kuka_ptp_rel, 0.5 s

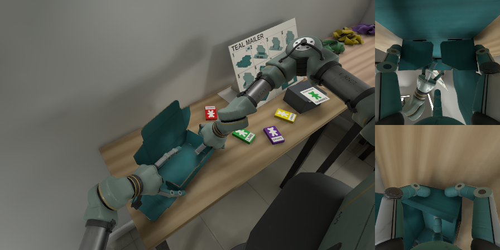R joints 94 32 -114 117 -148 78 99, 523 -123 19, 44 4 -90, -82 43 -38, 32, tips 0 -24 133, 21 12 132, -21 12 132. L joints 60 42 -69 97 -89 59 55, 515 52 56, 6 -81 -58, 84 35 -41, 142, tips 0 82 146, 71 -41 147, -70 -41 147. Torso joints 364. Base. Camera 200 252 675, 49 -46 -74, -71 -70 -4

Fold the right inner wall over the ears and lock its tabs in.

R: PTP_REL {A1 0.15, A2 0.37, A3 0.15, A4 -0.56, A5 1.00, A6 -1.29, A7 -1.93}
R: GRIP(26.8)
R: SET_thumb({thumb_x 0.0, thumb_y -1.4, thumb_z -0.8})
R: SET_index({index_x -6.0, index_y -3.9, index_z -0.2})
R: SET_middle({middle_x -1.2, middle_y 0.6, middle_z -0.3})
L: GRIP(141.9)
